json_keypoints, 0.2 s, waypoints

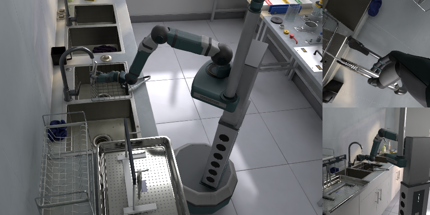R 746 217 166, 95 -28 -13, 30 94 18, 19, tips 16 27 125, 24 60 126, 7 62 126. Base. Camera -214 1374 1376, 28 -65 -71, -89 -45 7
{"arm": {"points": [631.9, 250.2, 182.3, 740.2, 198.3, 163.0, 751.9, 234.8, 169.9], "thumb": [15.7, 27.1, 124.7], "index": [24.4, 60.3, 125.9], "middle": [6.7, 61.6, 125.7]}, "base": [0.0, 0.0, 0.000]}

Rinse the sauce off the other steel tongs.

{"arm": {"points": [632.5, 249.8, 180.6, 743.2, 204.7, 164.5, 750.3, 227.2, 168.6], "thumb": [15.9, 30.8, 123.9], "index": [23.8, 57.9, 125.0], "middle": [6.6, 59.9, 124.7]}}
